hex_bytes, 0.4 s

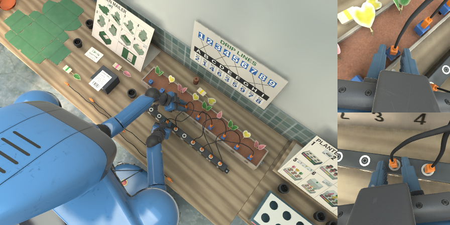R -14 1453 487, 26 70 66, 93 0 -37, 28. L 80 1405 565, 72 70 1, 1 0 -100, 28. Base. Camera 1510, 0 94 35, 100 0 0

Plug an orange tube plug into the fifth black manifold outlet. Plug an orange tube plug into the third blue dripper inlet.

7FE80F68F7FD7BB7B0B407F18016868017AB828B40800800800
